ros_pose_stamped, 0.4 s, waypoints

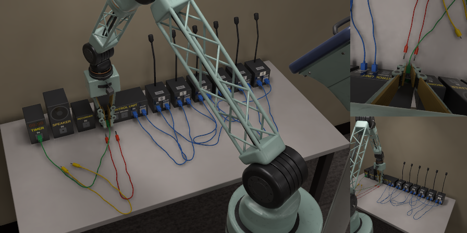R 350 -706 52, 0 0 -100, 100 0 0, 14. Base. Camera 625 729 1317, -28 -70 -65, -93 37 0
pose: {position: {x: 0.3504, y: -0.7061, z: 0.0525}, orientation: {x: -0.706, y: -0.709, z: 0.001, w: 0.001}}
gripper: {position: 0.0142}
base: {forward: 0.0000, left: 0.0000, turn_left: 0.000}

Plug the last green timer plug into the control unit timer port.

pose: {position: {x: 0.3509, y: -0.7156, z: 0.0522}, orientation: {x: -0.706, y: -0.709, z: 0.001, w: 0.002}}
gripper: {position: 0.0000}
base: {forward: 0.0000, left: 0.0000, turn_left: -0.001}
